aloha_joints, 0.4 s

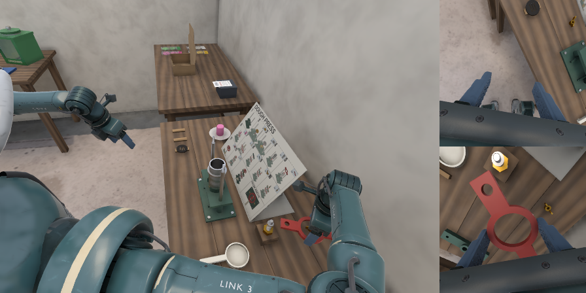R joints 25 104 -41 86 -76 75 -87, 320 -623 163, 1 -1 -100, 96 -28 1, 79. L joints 93 28 -83 109 -101 85 68, 460 35 240, 31 -15 -94, -24 -97 7, 70. Torso joints 325. Base. Camera -36 -384 749, 74 11 -67, 19 -98 5
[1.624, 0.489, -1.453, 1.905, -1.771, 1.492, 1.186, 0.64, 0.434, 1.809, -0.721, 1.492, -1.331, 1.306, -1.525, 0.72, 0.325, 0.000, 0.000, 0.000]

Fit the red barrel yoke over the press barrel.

[1.623, 0.490, -1.453, 1.907, -1.772, 1.491, 1.186, 0.64, 0.435, 1.901, -0.510, 1.710, -1.285, 1.467, -1.055, 0.63, 0.326, 0.000, 0.000, 0.000]
